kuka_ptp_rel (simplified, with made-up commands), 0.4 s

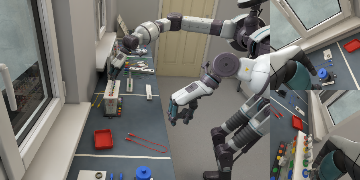R joints 116 24 -103 78 88 -35 -17, 891 55 190, 31 -6 -95, 36 93 5, 0, tips 22 43 153, 24 70 155, 8 55 83. L joints 107 105 -77 120 70 -65 42, 525 626 308, 0 1 -100, -93 -38 0, 15, tips 22 -34 153, 23 -83 155, 9 -54 93. Torso joints 472. Base. Camera 643 1279 777, 8 -88 -48, -99 -11 4

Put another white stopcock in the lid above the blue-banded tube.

R: PTP_REL {A1 -0.40, A2 -0.03, A3 -0.02, A4 -0.12, A5 -0.30, A6 0.26, A7 -0.01}
L: GRIP(14.4)
